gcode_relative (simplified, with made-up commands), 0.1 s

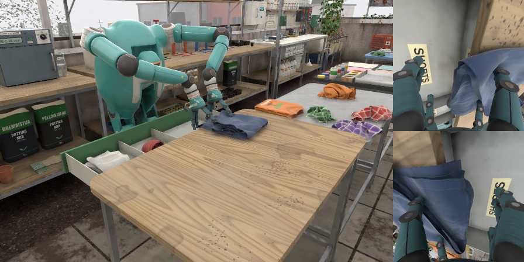R 509 53 791, 37 13 -92, -93 -1 -38, 126, tips 0 -74 146, 12 75 146, -12 74 147. L 493 180 793, 41 -8 -91, 91 12 40, 126, tips 0 75 145, 12 -74 147, -12 -74 146. Base. Camera 1399 -901 1317, -65 65 -39, 71 70 -1

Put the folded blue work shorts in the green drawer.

T1 G91 G1 X2.7 Y0.0 Z0.3 A0.0 B0.0 C0.0 S125.6
T2 G91 G1 X0.0 Y0.0 Z0.0 A0.0 B0.0 C0.0 S117.1
